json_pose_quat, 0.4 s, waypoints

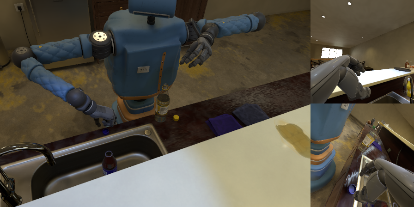R 355 -314 69, 0 0 -100, 24 97 0, 28, tips 17 15 123, 26 77 125, 6 44 75, -13 40 67. L 451 -14 425, 24 -82 -52, -83 11 -55, 46, tips 17 -16 123, 26 -78 125, 6 -78 124, -13 -40 67. Camera 1040 -462 923, -61 35 -71, 41 91 10
{"right": {"position": [0.355, -0.314, 0.069], "rotation": [0.001, -0.121, -0.993, -0.001], "gripper": 0.028, "thumb": [0.017, 0.015, 0.123], "index": [0.026, 0.077, 0.125], "middle": [0.006, 0.044, 0.075], "ring": [-0.013, 0.040, 0.067]}, "left": {"position": [0.451, -0.014, 0.425], "rotation": [0.142, 0.477, -0.730, 0.467], "gripper": 0.046, "thumb": [0.017, -0.016, 0.123], "index": [0.026, -0.078, 0.125], "middle": [0.006, -0.078, 0.124], "ring": [-0.013, -0.040, 0.067]}}

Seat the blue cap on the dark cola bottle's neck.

{"right": {"position": [0.356, -0.314, 0.067], "gripper": 0.029, "thumb": [0.017, 0.016, 0.124]}, "left": {"thumb": [0.017, -0.015, 0.123]}}
